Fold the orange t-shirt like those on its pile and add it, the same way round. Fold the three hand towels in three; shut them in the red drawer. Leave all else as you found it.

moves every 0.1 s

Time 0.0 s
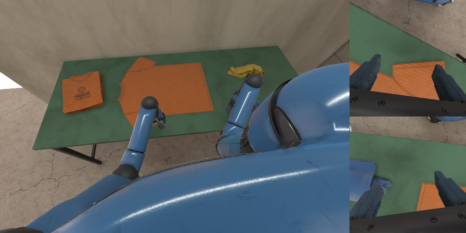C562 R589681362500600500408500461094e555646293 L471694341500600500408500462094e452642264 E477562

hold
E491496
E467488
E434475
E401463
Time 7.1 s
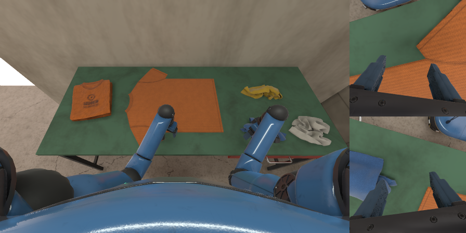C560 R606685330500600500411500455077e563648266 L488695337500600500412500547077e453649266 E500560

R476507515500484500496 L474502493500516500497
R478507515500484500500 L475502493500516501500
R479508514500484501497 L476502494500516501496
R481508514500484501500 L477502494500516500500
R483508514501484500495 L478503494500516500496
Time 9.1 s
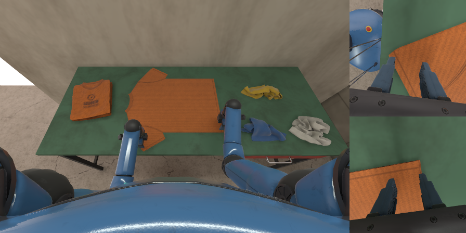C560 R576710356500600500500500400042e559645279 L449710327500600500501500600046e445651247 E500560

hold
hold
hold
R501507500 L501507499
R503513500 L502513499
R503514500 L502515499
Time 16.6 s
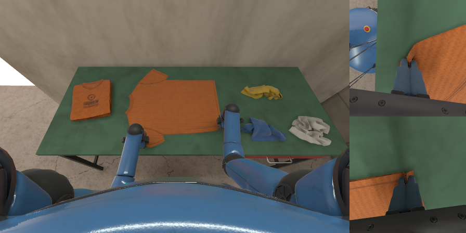C560 R577719356500600500499500400004e560645280 L450719326500600500501500600004e444651247 E500560

R500495495 L500495495
R500495493 L500495493
R500496489 L500496490
R500498486 L500497486
R500499480 L500498480
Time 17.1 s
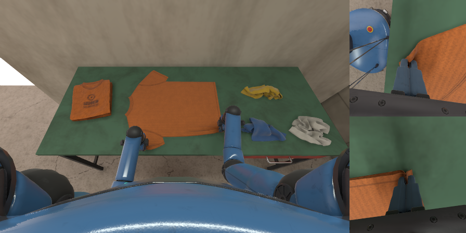C560 R577718352500600500499500400004e559647274 L450717322500600500501500600004e444650242 E500560

R500498475 L500498475
R500498470 L500498470
R500499467 L500498467
R500499466 L500499466
R500499466 L500499466
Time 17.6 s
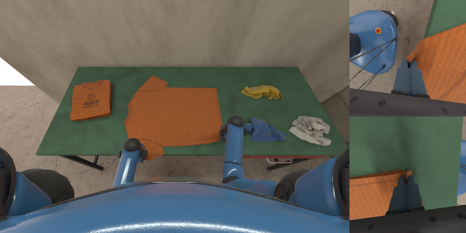C560 R577717335500600501499501400004e555650259 L450716306500600500501500600004e442648226 E500560

R500500467 L500499468
R500500470 L500499470
R500499474 L500499474
R500499477 L500499478
R500499482 L500499483
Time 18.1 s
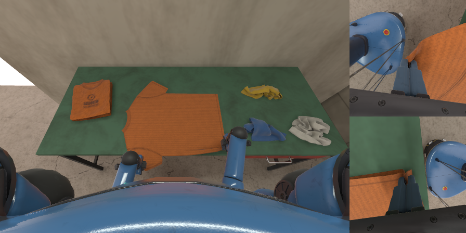C560 R577716319500600500499500400004e551651244 L450716289500600500501500600004e440642212 E500560

R500499486 L500499486
R500499489 L500499489
R500500490 L500499491
L500499495
hold
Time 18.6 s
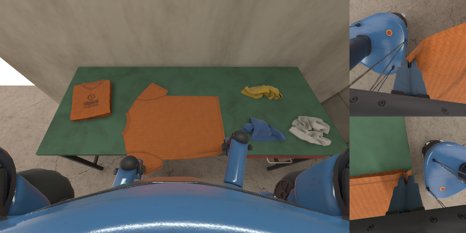C560 R577716314500600500499500400004e549650239 L450715285500600500501500600004e438640207 E500560

R500499500
hold
hold
L500498500
R500497500501500500500 L500490501502500500500
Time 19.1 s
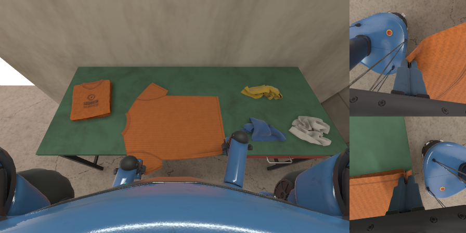C560 R577716314500600500499500400004e549650239 L450714285500600500501500600004e438640207 E500560

R500494501 L500480503504500500500
R500492501502500500500 L500476505505500500500
R500492503503500500500 L500476509505500500500
R500492504 L500476513505500500500
R501492505502500500500 L500477516506500500500
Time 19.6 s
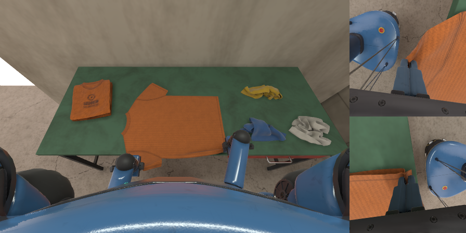C560 R577711316500600504499504400004e548650239 L450702290500599510501490599004e438639205 E500560

R501493506502500500500 L500478519506500500500
R500494507502500500500 L500480522505500500500
R500494508502500500500 L500481525505500500500
R500494508502500500500 L500482527505500500500
R500494509500500500500 L500483530506500500500
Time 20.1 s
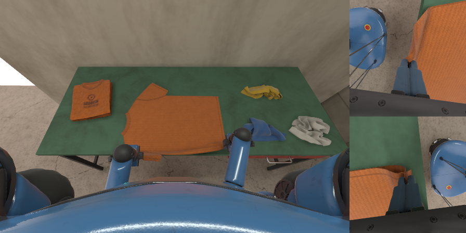C560 R577708320500600508499508400004e549650240 L450691303500598520501480598004e440642211 E500560

R500495510497500500500 L501485532506500500500
R500496511495500500500 L501487534
R501497511494500500500 L500490535500500500500
R501498512494500500500 L500492537
R500498512494500500500 L501493538499500500500
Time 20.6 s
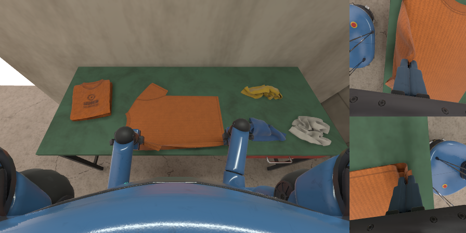C560 R577706326500600498499498400004e553651249 L450685322501597523501477597004e443648229 E500560

R500498512494500500500 L501495537498500501500
R500498511494500500500 L500498537
R500499511495500500500 L500500537498500500500
R501500511495500500500 L501502537496500500500
R501502511494500500500 L501504537494500500500
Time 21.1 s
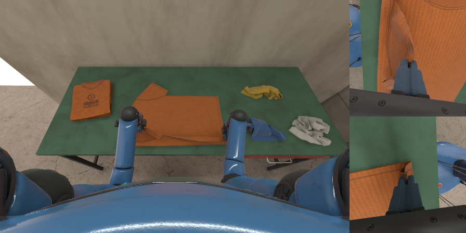C560 R577706332500599488499488401004e556650261 L451685343500599517501483599004e445651254 E500560

R500502512494500500500 L500506536493500500500
R500502511494500500500 L500508535493500500500
R500503510494500500500 L500510533493500500500
R500504510495500500500 L500512530493500500500
R501504509495500500500 L500514528493500500500
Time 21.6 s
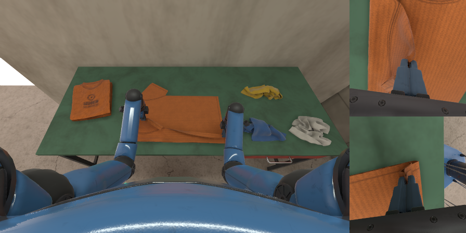C560 R577708337500597478499478403004e558647273 L451690359500600504501496600004e446646278 E500560

R501504508494500500500 L500516526493500500500
R500505507494500500500 L501517524493500500500
R500506506495500500500 L501519521493500500500
R500506506495500500500 L500521519493500500500
R500506505494500500500 L500522516493500500500
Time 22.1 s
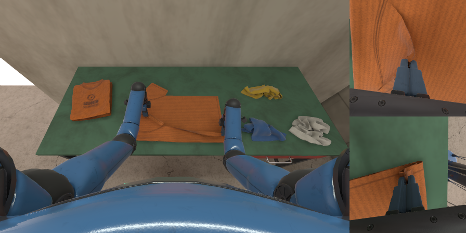C560 R577712342500594466499466406004e560644283 L451702373500599488501512599004e447636299 E500560

R500506503495500500500 L500520512494500500500
R500504502497500500500 L500512505496499500500
hold
hold
hold
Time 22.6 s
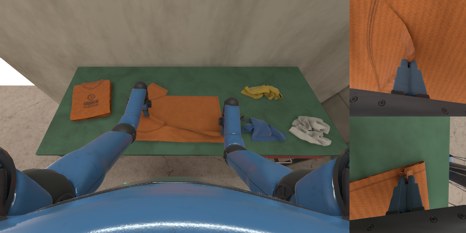C560 R577713342500593463499463407004e561641288 L451706375500599483500517599004e448630308 E500560

hold
hold
R500500500
R500502500501500500500 L500505501
R500504500503500500500 L500514502501501500500
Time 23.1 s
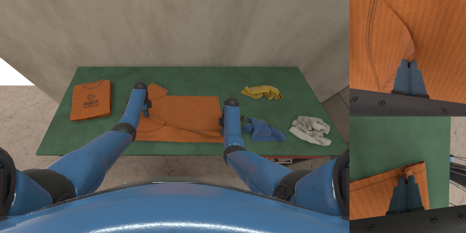C560 R577714342500593464499464407004e561642287 L451708375500599483501517599004e448629308 E500560

R500506500505500500500 L500518502
R500506500506500500500 L500517503502500500500
R500505501505500500500 L500514504
R500504502505500500500 L500511503502500500500
R500503502507500500510 L500506504503500500510
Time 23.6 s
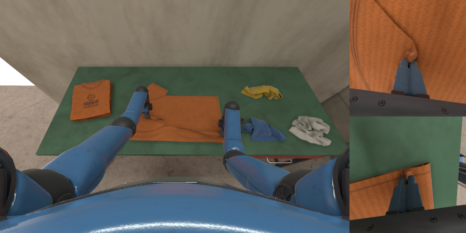C560 R577717343500596474499474404004e560644283 L451716377500599486501514599004e448625312 E500560

R500502502510500500505 L500503503504500500506
R500501502511500500514 L500500503506500500515
R500501503511500500500 L500500503507500500500
R500501505511500500518 L500500504506500500514
R500500506512500500500 L500500505506500500500
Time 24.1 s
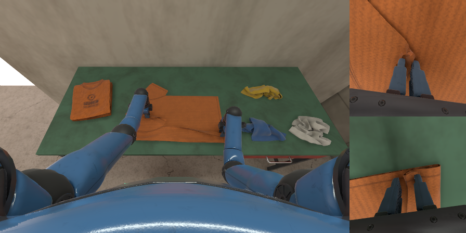C560 R577717345500600492499492400026e559647273 L452717379500600496501504600013e448630307 E500560

R500500507511500500500 L500499507507500500520
R500500509508500500500 L500500509507500500500
R500500512506500500505 L500499512507500500504
R500500514506500500500 L500499514508500500500
R500499516506500500500 L500499515508500500504
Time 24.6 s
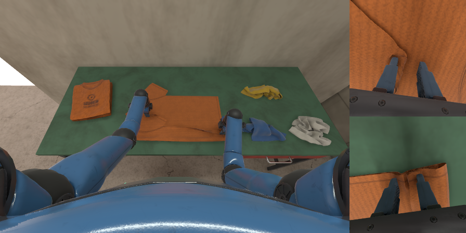C560 R577717351500600508499508400033e558648270 L452716386500599511501489599040e447633304 E500560

R500499516506500500500 L500498515508500500500
R500498516505500500500 L500496513506500500500
R500495516502500500500 L499495511503500500500
R500491516499500500500 L499491510502500500500
R500487517 L499486510
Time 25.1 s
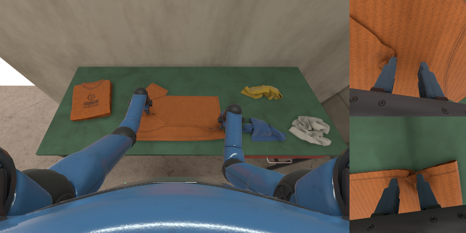C560 R578714360500599512499512401033e559647275 L451713392500598518501482598041e447632305 E500560

R500483517498500500500 L499482510501500500500
R500478517 L499478509501500500500
R500475517498500500500 L498475507501500500500
R500473517 L498473506501500500500
R500478513499500500500 L499479504501500500500
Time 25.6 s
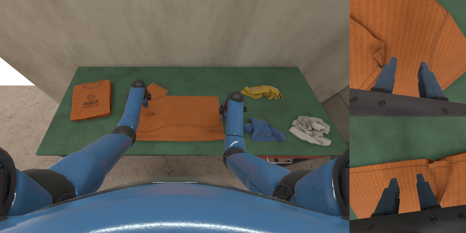C560 R578702370500600510499510400033e560643285 L451700397500598521501479598041e447631305 E500560

R500490506 L499490502
hold
L500500500
hold
hold
hold
R500500499
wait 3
B501500500
